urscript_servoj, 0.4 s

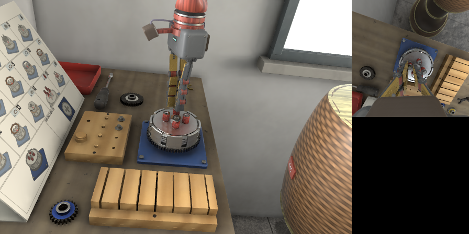R joints 2 8 38 103 1 32 144, 505 -10 934, -1 1 -100, -55 84 1, 14. Torso joints 266. Base. Camera 432 551 1256, 11 -83 -55, -97 -20 12
servoj([0.0268, 0.1417, 0.6589, 1.7921, 0.0129, 0.5504, 2.5215])
rq_move(228)
set_torso([0.266])
set_base([0.000, 0.000, 0.0000])

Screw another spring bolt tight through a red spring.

servoj([0.0280, 0.1263, 0.6537, 1.7970, 0.0058, 0.5651, 1.6777])
set_base([0.000, 0.000, -0.0002])
